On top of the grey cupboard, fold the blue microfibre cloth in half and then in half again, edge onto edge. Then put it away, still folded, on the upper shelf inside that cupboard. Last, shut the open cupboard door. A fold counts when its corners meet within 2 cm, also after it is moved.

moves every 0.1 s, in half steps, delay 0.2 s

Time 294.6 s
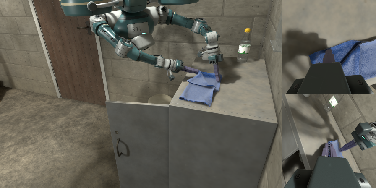C529 R574623531594534509531430436004e471575513 L598628509518595475441490420000e583567579

L520480530500498500500
L520472530500496500500
L520462530498496501500
L518458526499494503500
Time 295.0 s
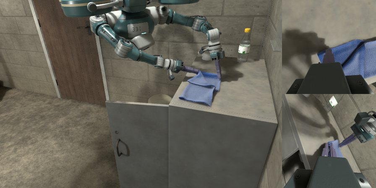C529 R574623531594534509531430436004e471575513 L601625514519595475441490420000e584564585

L513470518
hold
hold
hold
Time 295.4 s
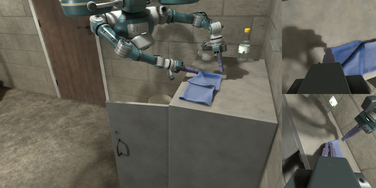C529 R574623531594534509531430436004e471575513 L605618519518595475444489418000e585560589

hold
L495496496499506498510
L488492494499514498500
L478486489498524497500
L468484486498534497515
